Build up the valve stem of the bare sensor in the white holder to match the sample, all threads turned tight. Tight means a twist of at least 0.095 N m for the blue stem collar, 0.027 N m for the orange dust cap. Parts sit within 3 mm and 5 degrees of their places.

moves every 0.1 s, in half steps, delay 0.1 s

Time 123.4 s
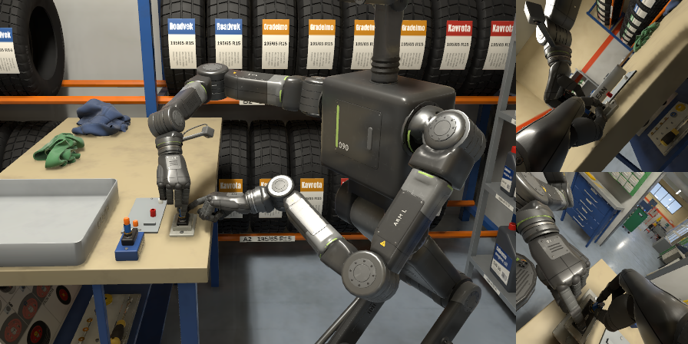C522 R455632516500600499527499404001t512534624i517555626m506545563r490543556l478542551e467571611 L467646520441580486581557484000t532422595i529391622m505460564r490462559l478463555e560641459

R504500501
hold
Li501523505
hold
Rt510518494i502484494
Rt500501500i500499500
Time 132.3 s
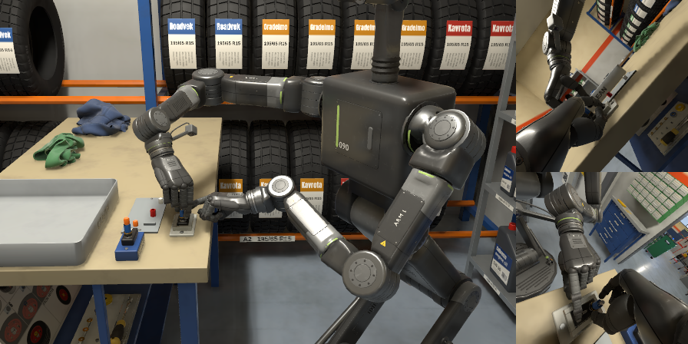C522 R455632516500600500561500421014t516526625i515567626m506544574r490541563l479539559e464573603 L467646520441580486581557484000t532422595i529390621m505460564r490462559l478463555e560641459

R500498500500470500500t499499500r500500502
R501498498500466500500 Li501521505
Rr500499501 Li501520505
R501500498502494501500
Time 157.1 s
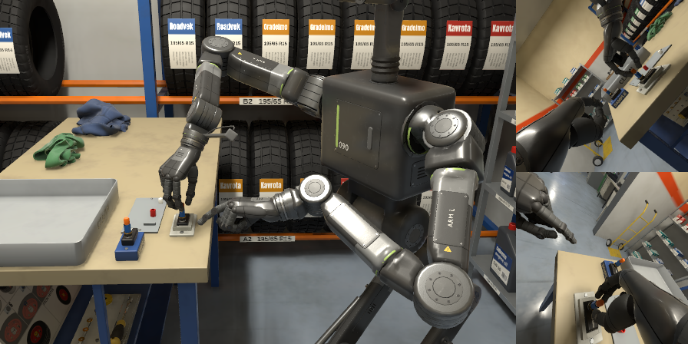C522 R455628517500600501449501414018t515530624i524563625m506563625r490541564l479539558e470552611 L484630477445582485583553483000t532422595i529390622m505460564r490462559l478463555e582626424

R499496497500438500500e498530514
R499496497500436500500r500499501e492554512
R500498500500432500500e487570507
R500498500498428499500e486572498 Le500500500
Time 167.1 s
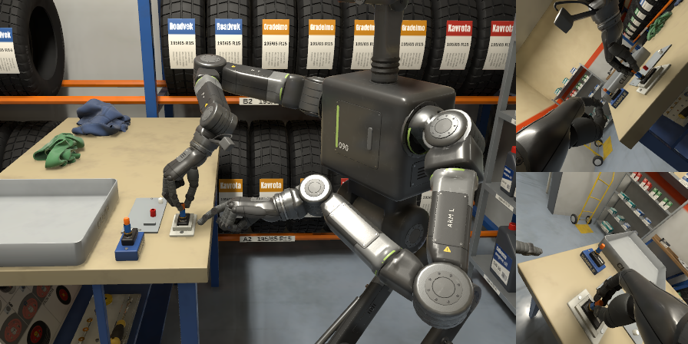C522 R455628517500600500406500467003t515538624i524556626m506556625r490543556l478542551e465564604 L484630477445582485583553483000t532422595i529390622m505460564r490462559l478463555e582626424

R503498499502626501500
R503498499502626501500e497472375 Le502496501
R504500499503624499500e511448384
R502498501503626499500e523430392
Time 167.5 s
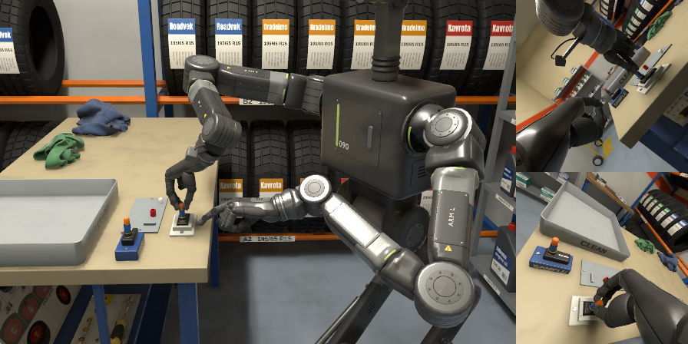C522 R455628516499600499414500550003t515538624i524556626m506556625r490543556l478542551e462561581 L483630477445582485583553483000t532422595i529390622m505460564r490462559l478463555e582626424

R502498501503622499500t502507498m500498499e526446410
R502496501500582500500t501503499i499498499m500499500e520464441
R502496501500524500500t500499500i500501500m500501500
R501496503501462498500m500501500
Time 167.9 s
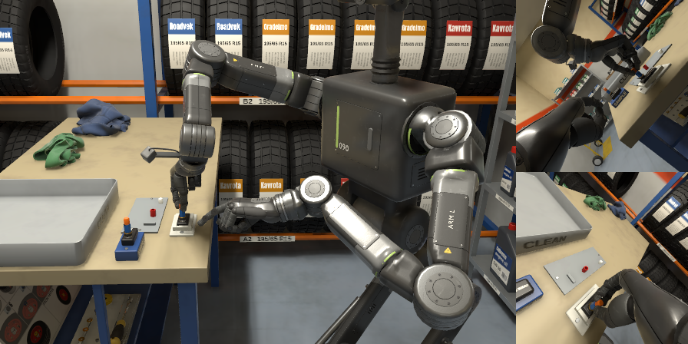C522 R455628516499600500464499593004t515537624i524556626m506556625r490543556l478542551e466550563 L484630477445582485583553483000t532422595i529390622m505460564r490462559l478463555e582626424

R503496503501416498500t500499500i500502500m500502500
R503496503500392500500t500498500i500503500m500502500e499478556
R502496501500384500500t500496500i500505500m500504500
R502498501500384500500t500495500i500505500m500505500r500499502l500499501e501484584
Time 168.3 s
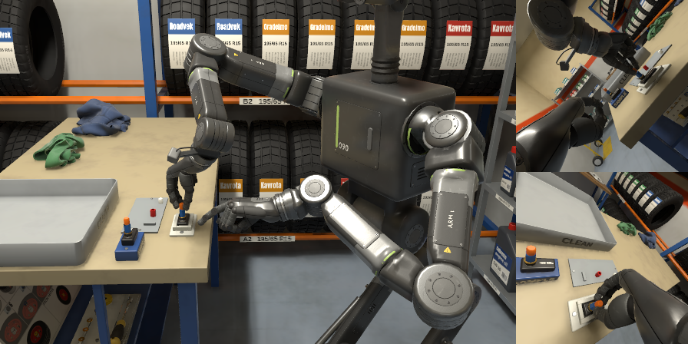C522 R455628516499600500419499558009t515535624i524559626m506558625r490543556l478542551e466547570 L484630477444582485583553483000t532422595i529390622m505460564r490462559l478463555e582626424

R502498501500384500500r500498506l501498505
R503498503500384500500r500499504l501497505e500524621
R503498503500386500500r500497504l501498505
R501498504500388500500r500498504l500499504e512554625
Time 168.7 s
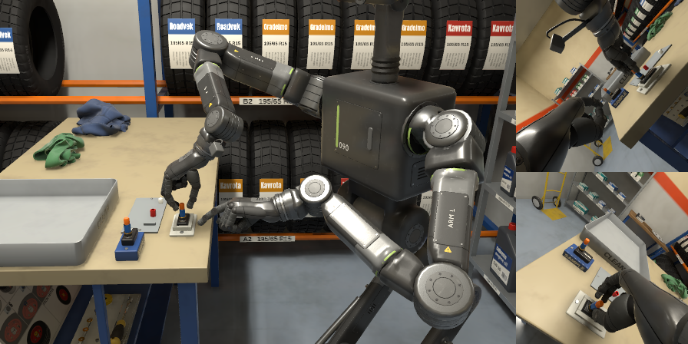C522 R455628516500600501402500481018t515530624i524563626m506563625r490541561l479539555e466547589 L484630477445582485583553483000t532422595i529390622m505460564r490462559l478463555e582626424

R499496502498392499500l500500503
R499498502498404499500
R499498502498418499500r500501502l500500501
R500498500498430499500
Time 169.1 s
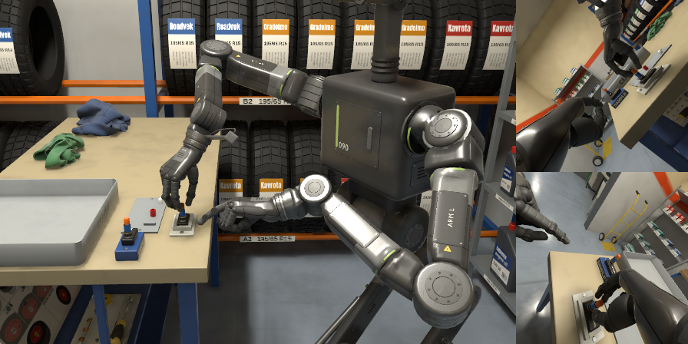C522 R455628517499600501439500421018t515530624i524563626m506563625r490539564l478539559e469555610 L484630477445582485583553483000t532422595i529390622m505460564r490462559l478463555e582626424

R499498497498434499500
R498498499500434500500e500520508
R498498499500434500500e494542506
R500498500500432500500e489560503
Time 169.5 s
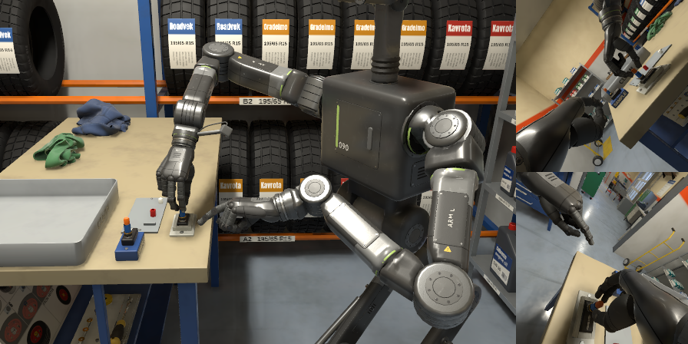C522 R455628517499600501481501402018t515530624i524563626m506563625r490540566l478539559e470557614 L484630477445582485583553483000t532422595i529390622m505460564r490462559l478463555e582626424

R500498500500426500500e484568491 Le500500500
R501496498500416500500e480568471
R503498499500406500500t500504500i500495500m500497500
R503500499500396500500t500505500i500494500m500496500
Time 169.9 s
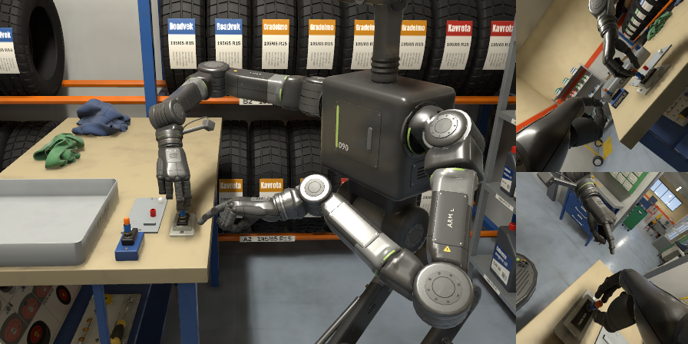C522 R455628517500600501534501406018t515530624i524563626m506563625r490540566l478539559e468569612 L484630477445582485583553483000t532422595i529390622m505460564r490462559l478463555e582626424

R503498499500402500500t500505500i499494500m500496500
R503496497500436500500t500505500i499494500m500495500
Rt500505500i500494500m500495500
R502498501t500500499i500494499m500495500
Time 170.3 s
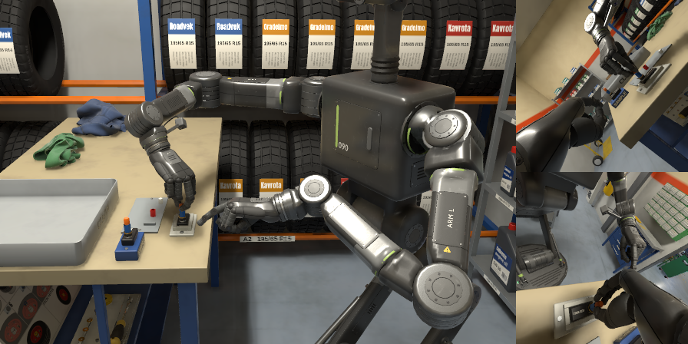C522 R455628516500600500578500438006t515535625i524556626m506558625r490540566l478539559e463574599 L483630477445582485583553483000t532422595i529390622m505460564r490462559l478463555e582626424

Rt500505498i500497498m500499499
Rt501510497i499497498m500498498r500500498l501501498
R502498501500502500500t501512497r500500497
R502498501500534500500t501510497m500497498l501501497
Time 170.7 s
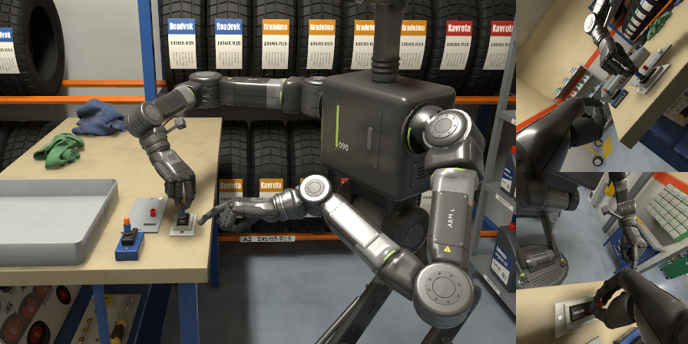C522 R455628516500600500578500438004t515537624i524554625m507557625r490540565l479539558e463574599 L484630477445582485583553483000t532422595i529390622m505460564r490462559l478463555e582626424

R502498501500582500500i499496499m499495498r500500497e520482565
R503498503500604500500t501507498r500500497l500500498
R504498501497600501500r500500497l500500498e527470567
R504500499497590501500
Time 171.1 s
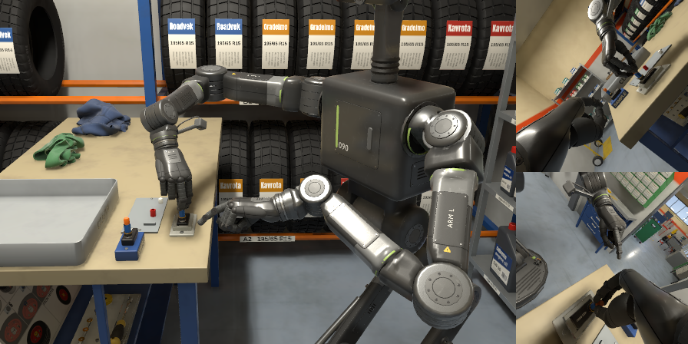C522 R455628517500600501536501407002t514538624i524553625m506558625r490540561l479540555e466572609 L484630477445582485583553483000t532422595i529390622m505460564r490462559l478463555e582626424

R503498499500584500500r500500497l500501498
R503500499500578500500
R503500499500576500500t505508498i499498499r500501498l500501498
R504500499500578500500e500508500
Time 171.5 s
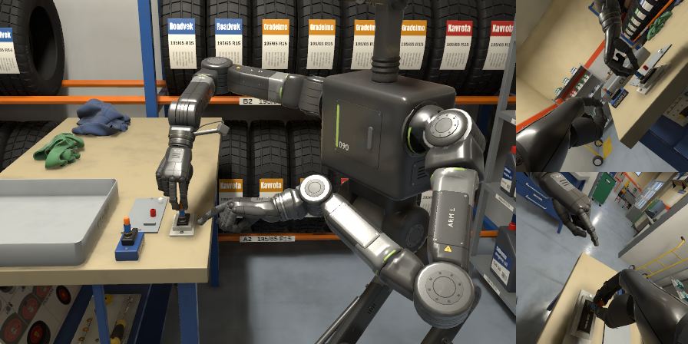C522 R455628517500600501480501402002t513538624i524552625m506558625r490540558l479541553e470567616 L484630477445582485583553483000t532422595i529390622m505460564r490462559l478463555e582626424

R503500499500584500500m500493497r499501499l500501498e491536489
R501500498499590502500e483552474
R499500497499602502500m500494497r500501499e474554448
R498500499500612500500
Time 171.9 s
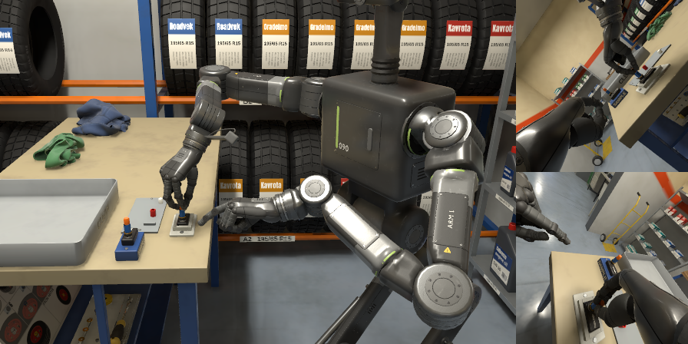C522 R455628517500600500429500430001t514539624i523550624m506559626r490541557l478542551e468572614 L484630477445582485583553483000t532422595i529390622m505460564r490462559l478463555e582627424

R500500500500588500500i500502501r500501499
R502500501501544503500t502506498m500491497r499501499
Rm500490496
hold
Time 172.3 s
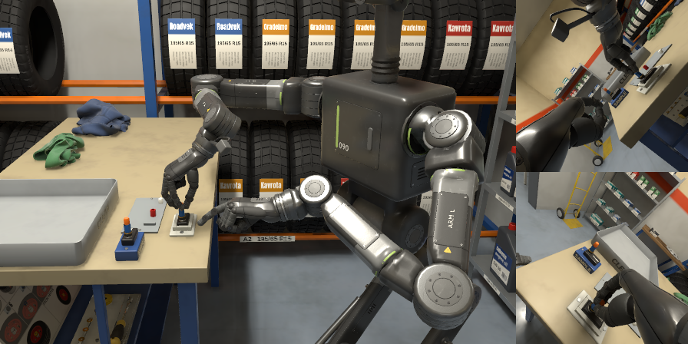C522 R455628516499600500404499471001t515539624i523550624m507560626r490542556l478542551e464577602 L484630477445582485583553483000t532422595i529390622m505460564r490462559l478463555e582626424

Rm499491497
hold
R499500502501514498500
R499500502501558498500m499490495
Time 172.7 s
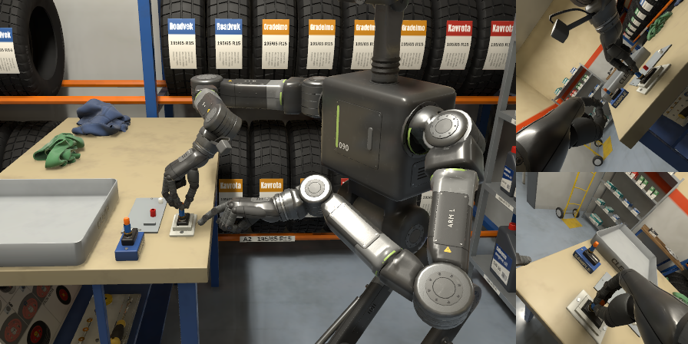C522 R455628516499600500404499472001t515539624i523550624m506560626r489543556l478542551e464577601 L484630477445582485583553483000t532422595i529390622m505460564r490462559l478463555e582626424

R502502501501600498500e481496398
R504504499501620498500t502506498i501503501m500491496e485460380
R502502501502612501500e494434398
R501498504502568501500
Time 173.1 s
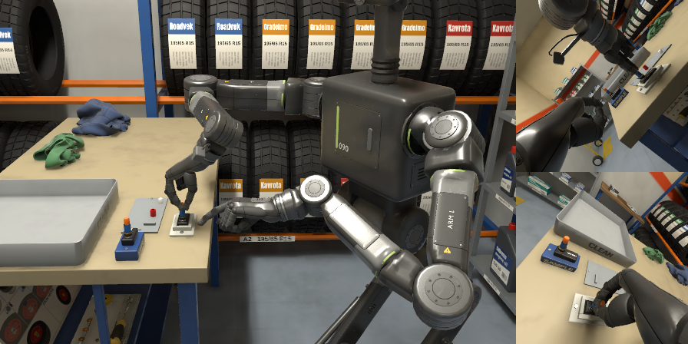C522 R455628516500600499407500538000t515539624i523548623m506560626r489543556l478542551e461575585 L484630477445582485583553483000t532422595i529390622m505460564r490462559l478463555e582627424

R501498504502526501500
hold
hold
Rm499491496
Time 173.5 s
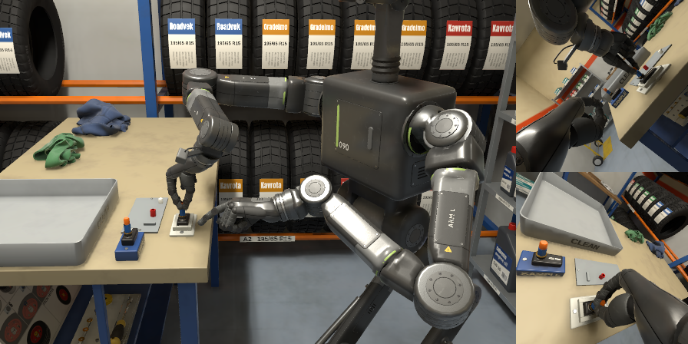C522 R455628516499600500417499556000t514540624i523548623m507560626r489543556l478542551e461569577 L484630477445582485583553483000t532422595i529390622m505460564r490462559l478463555e582626424

R501500503t501502499i500502501m500496498
Rt500499500i500501500m500501500
hold
Rt501499500i501503500m500501500
Rt501498500i501505501m500502500
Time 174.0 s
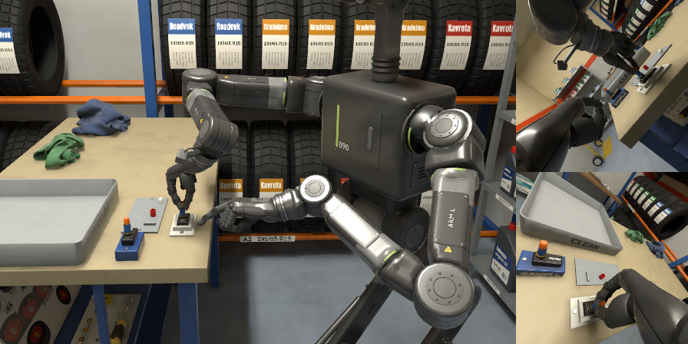C522 R455628516500600501417499556001t514538624i522547622m506562626r489543556l478542551e461569577 L484630477445582485583553483000t532422595i529390622m505460564r490462559l478463555e582626424

Rt501496500i501507501m500504500
Rt500491500i501514502m500508499r500500503l501498503
Ri501518502m500505499r500499504l501497504
Ri501519502m500500499r500498507l500499504
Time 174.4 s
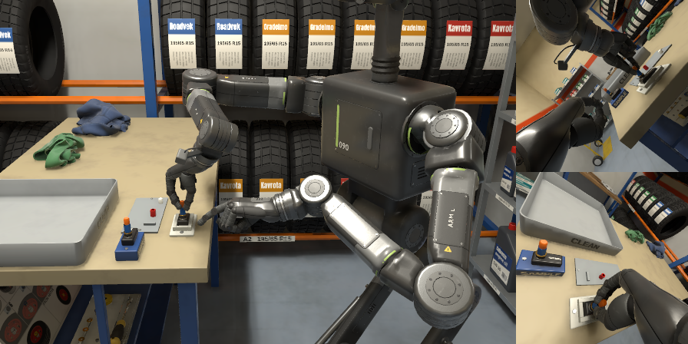C522 R455628516500600501417500555011t515534624i523553623m507566626r489542557l478542551e461569577 L484630477445582485583553483000t532422595i529390622m505460564r490462559l478463555e582626424

Rt501498501i500507502r500500504l500499502
R502492501t501499501i500499501r500500503l500500502e501490498
R502484501m500499500r500500502e501474503
R502470501499498502500r500500502l501500502e503462503
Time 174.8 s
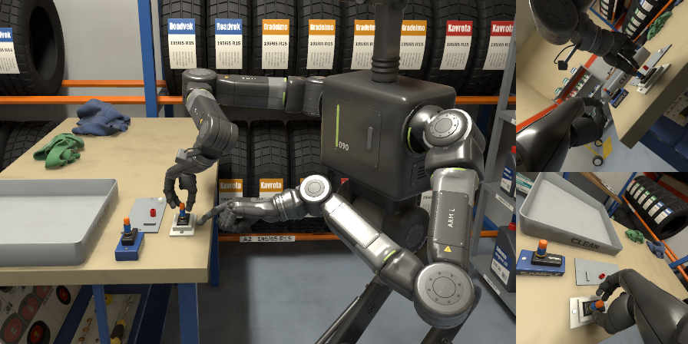C522 R455628516500600501417500555024t515528624i524568626m506567625r490541563l478539556e461569577 L484630477445582485583553483000t532422595i529390622m505460564r490462559l478463555e582626424

R501458503499496502500t500499500r500500502e506450508
R499456510498484506500t500493500i500506500m500506500l500500502e510442522
R492458520496472511500t500488500i500512500m500512500r500499501l500500502e512444543
R487470529495458517500e512462571
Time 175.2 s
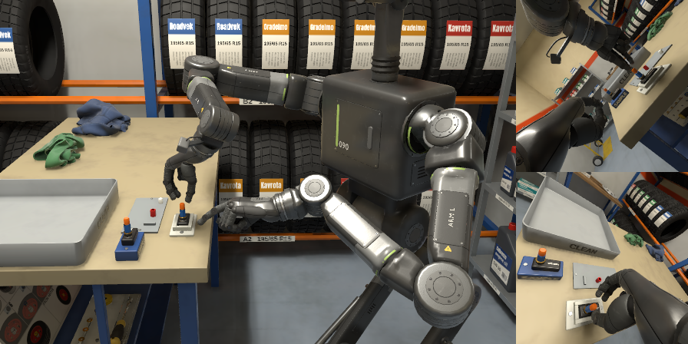C522 R455621517498600500414498551026t515526625i524567626m506567625r490541565l479539558e462559579 L484630477444582485583553483000t532422595i529390622m505460564r490462559l478463555e582626424

R482476536495448522500r500499501
R481478540497440524500
R481478542499440525500
R481480540502440528500
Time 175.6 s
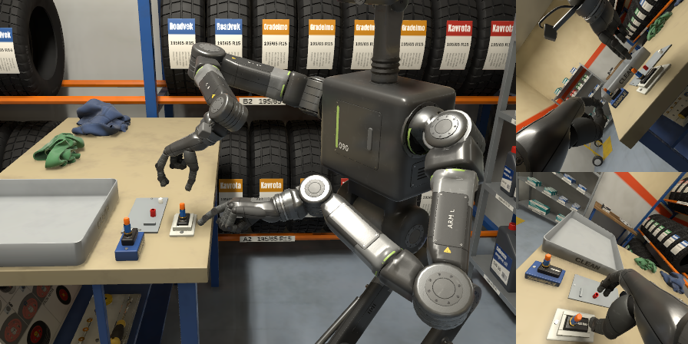C522 R451616523485599494403486519047t515516625i524578626m506578625r490540566l478539559e465555596 L484630477445582485583553483000t532422595i529390622m505460564r490462559l478463555e582626424

R479480540503440530500
R482480538505442531500
R479480540507444531500
R479480540511444533500
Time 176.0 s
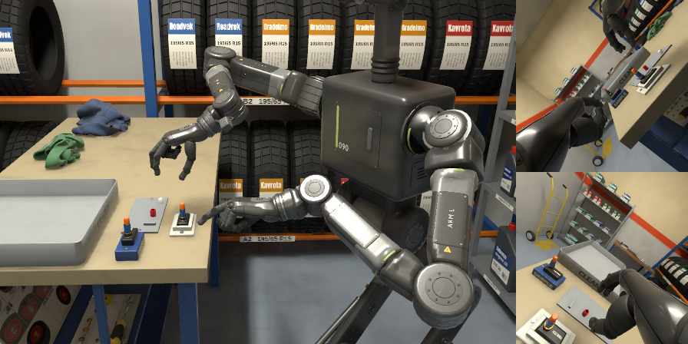C522 R446612531470594487408467478047t515516625i524578626m506578625r490540566l478539559e473561620 L484630477445582485583553483000t532422595i529390622m505460564r490462559l478463555e582626424

R479482540513444533500
R482482538515448532500
R481484536515452532500
R483484528513460527500
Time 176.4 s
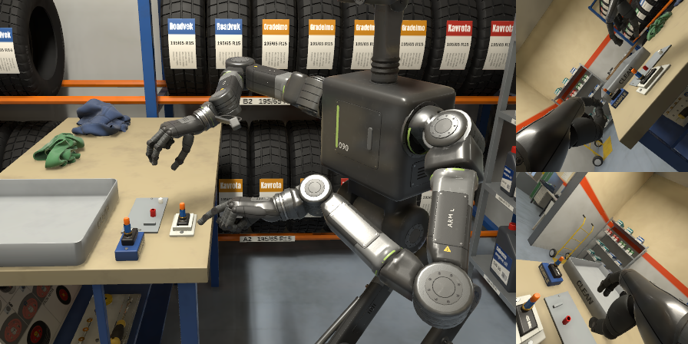C522 R441608539456587480432453443047t515516625i524578626m506578625r490540566l478539559e488571641 L484630478445582485583553483000t532422595i529390622m505460564r490462559l478463555e582626424

R488488519509472519500
R493492508505484512500
R499498502503494505500
hold
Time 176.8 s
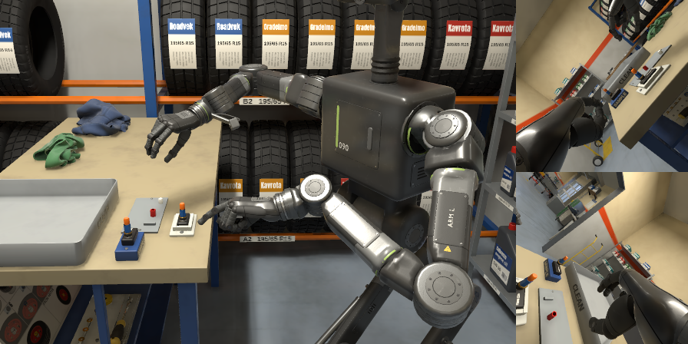C522 R438606543448582476454449427047t515516625i524578626m506578625r490540566l478539559e497576648 L484630477444582485583553483000t532422595i529390622m505460564r490462559l478463555e582626424

hold
hold
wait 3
R499500496
hold
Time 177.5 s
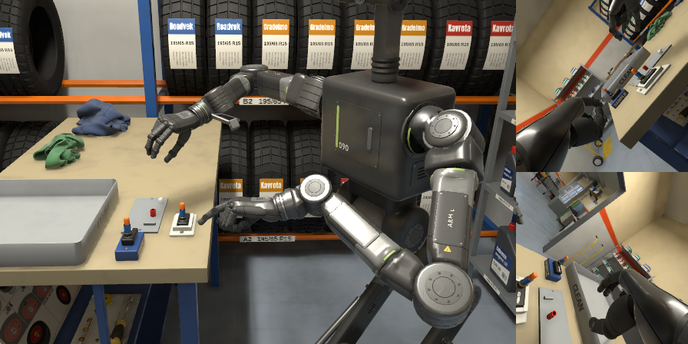C522 R438606543447582476454449427047t515516625i524578626m506578625r490540566l478539559e497576648 L484630477445582485583553483000t532422595i529390622m505460564r490462559l478463555e582626424

hold
hold
hold
hold
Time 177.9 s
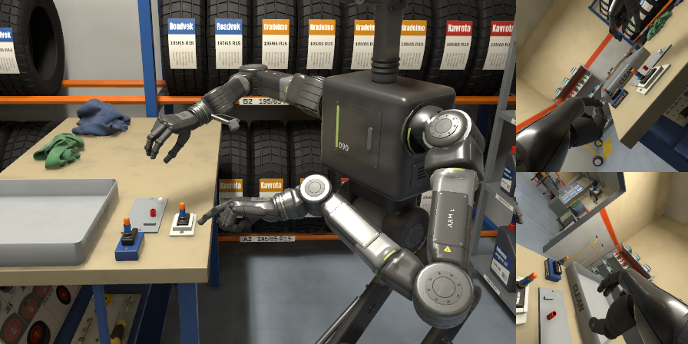C522 R438606543447582476454449427047t515516625i524578626m506578625r490540566l478539559e497576648 L484630477445582485583553483000t532422595i529390622m505460564r490462559l478463555e582626424

hold
hold
hold
R503498499
